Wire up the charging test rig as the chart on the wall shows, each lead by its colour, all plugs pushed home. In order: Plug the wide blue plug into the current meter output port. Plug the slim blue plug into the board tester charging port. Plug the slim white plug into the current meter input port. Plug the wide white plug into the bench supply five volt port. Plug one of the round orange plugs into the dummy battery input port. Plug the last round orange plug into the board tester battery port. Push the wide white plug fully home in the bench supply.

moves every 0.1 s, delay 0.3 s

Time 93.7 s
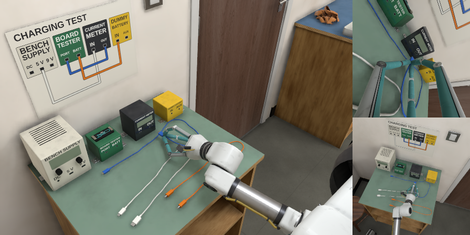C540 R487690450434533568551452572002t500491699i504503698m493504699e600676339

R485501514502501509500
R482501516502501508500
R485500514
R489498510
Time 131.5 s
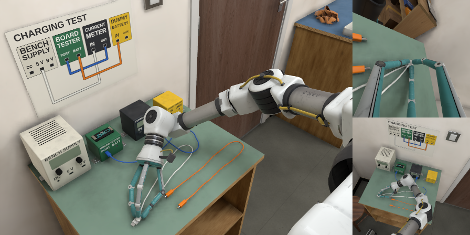C540 R470694372482552416410457492009t500488699i508504698m490507700e561616413

hold
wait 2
Rt500501500m502498499
Rt500499500m499500500
Ri501501500m499500500
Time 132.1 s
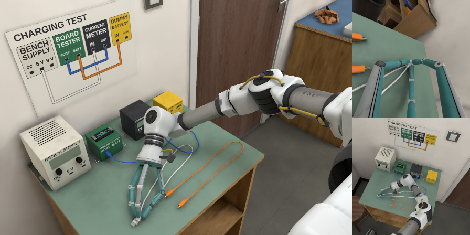C540 R470695372482552416410457492009t500488699i508504698m490508700e561616413

Rt500498500i502501500m498500500
Rt500498500i503502500m497501500
R500499499t500497500i503502500m496501500
Rt500496500i505503500m493502500
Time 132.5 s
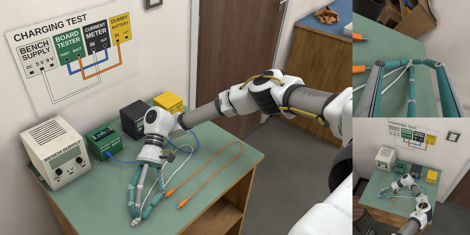C540 R470695372482552416410457492011t500487699i508505698m490509700e561616413

Rt500496500i505503501m492502500
Rm492501501
Ri502501501m499500500
R501499500499500500500m502499500
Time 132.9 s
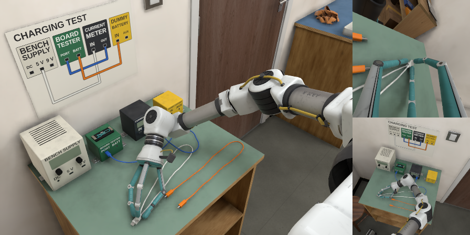C540 R470695372482552416410457492020t500483699i513508698m486510699e561616413

R501499503496499501500
R501500505494499501500
R500500507493499501500
R500499505494499501500
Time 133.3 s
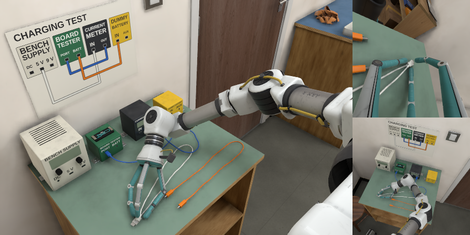C540 R470695372482551416410457492025t500481699i516509699m483510699e561616413

R501499503
hold
hold
hold
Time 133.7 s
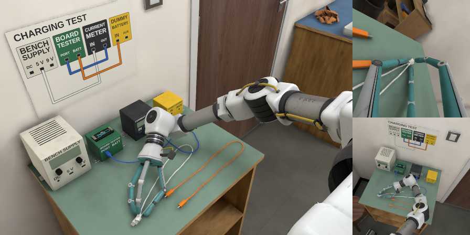C540 R470695375483544412411455495025t500481699i516509699m483510699e558620410

R500501498500502500500t500502500i498499500m502499500
R500503497500503500500t500508500i496498500m507496500
R501504497t500510500i496498500m509495500
R500503497t500505500i496498500m504497500
R500502498t500503500i496497500m503498500
